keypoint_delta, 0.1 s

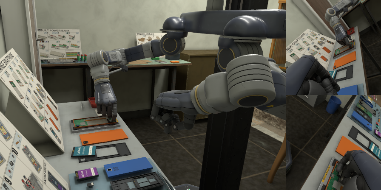R -114 364 846, 2 99 13, 37 11 -92, 31, tips 15 15 108, 16 78 107, 6 43 74, -10 40 66, -22 39 59. L 66 241 502, -23 94 25, 63 34 -70, 0, tips 21 -44 80, 17 -48 124, 6 -44 75, -10 -40 66, -22 -39 60. Base. Camera 380, 1 30 95, 100 -3 0

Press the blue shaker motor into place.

R500505500498498507501501499t500499500i499503503m500500500r500500500l500500500 L500500500t500500500i500500500m500500500r500501501l500501501 B500500500
